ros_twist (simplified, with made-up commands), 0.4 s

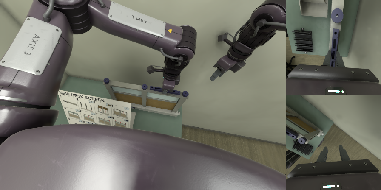R 508 -272 358, 0 0 -100, 65 -76 0, 38. L 430 -46 287, 0 1 -100, 100 -1 0, 15. Base. Camera 121 10 771, 47 9 -88, 19 -98 0

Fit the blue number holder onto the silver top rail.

right_twist: {linear: {x: 0.000, y: 0.000, z: 0.000}, angular: {x: 0.00, y: 0.00, z: 0.00}}
right_gripper: {position: 0.038}
left_twist: {linear: {x: 0.001, y: 0.000, z: -0.016}, angular: {x: 0.00, y: 0.00, z: 0.00}}
left_gripper: {position: 0.000}
cmd_vel: {linear: {x: 0.000, y: 0.000}, angular: {z: 0.000}}
